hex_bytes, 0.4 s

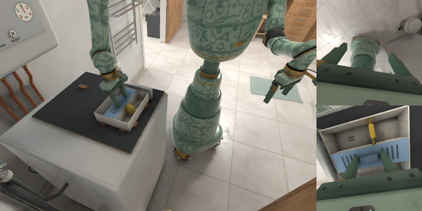R -173 524 553, 20 98 -8, -36 0 -93, 56. L 526 498 546, 0 100 0, -90 0 -44, 110. Base. Camera 608, 0 71 70, 100 0 0

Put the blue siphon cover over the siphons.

8747F36007E87F97FB7E2800800800800800800000800800800
